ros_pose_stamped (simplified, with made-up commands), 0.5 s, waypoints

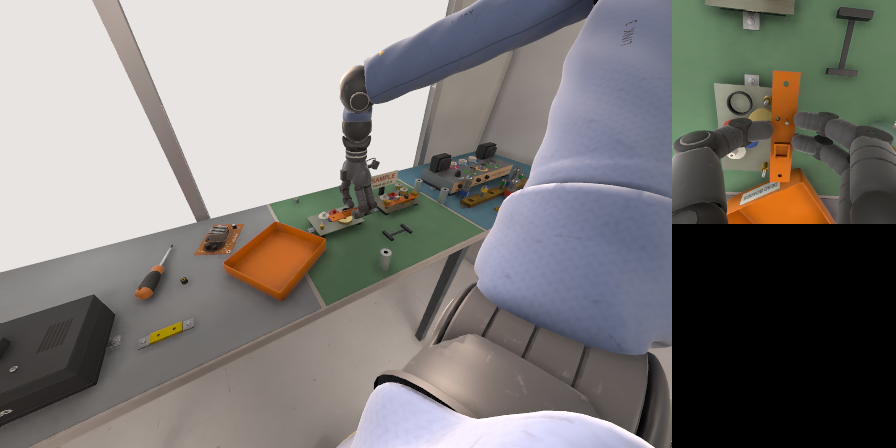R 549 -509 74, -2 -2 -100, -98 19 2, 22, tips 0 -24 158, 15 21 160, -15 21 160. Base. Head -40 37. Camera 120 -63 487, 61 -51 -60, -65 -76 0
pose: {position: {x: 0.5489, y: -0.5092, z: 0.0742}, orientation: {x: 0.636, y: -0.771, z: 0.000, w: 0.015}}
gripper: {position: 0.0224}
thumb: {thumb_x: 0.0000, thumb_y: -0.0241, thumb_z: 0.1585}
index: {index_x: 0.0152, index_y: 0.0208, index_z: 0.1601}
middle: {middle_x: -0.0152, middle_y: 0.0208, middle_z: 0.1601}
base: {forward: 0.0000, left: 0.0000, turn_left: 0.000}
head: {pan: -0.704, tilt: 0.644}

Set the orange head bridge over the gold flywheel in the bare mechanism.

pose: {position: {x: 0.5797, y: -0.4837, z: 0.0666}, orientation: {x: 0.632, y: -0.775, z: 0.000, w: 0.014}}
gripper: {position: 0.0075}
thumb: {thumb_x: 0.0000, thumb_y: -0.0204, thumb_z: 0.1566}
index: {index_x: 0.0152, index_y: 0.0179, index_z: 0.1586}
middle: {middle_x: -0.0152, middle_y: 0.0177, middle_z: 0.1590}
head: {pan: -0.703, tilt: 0.644}
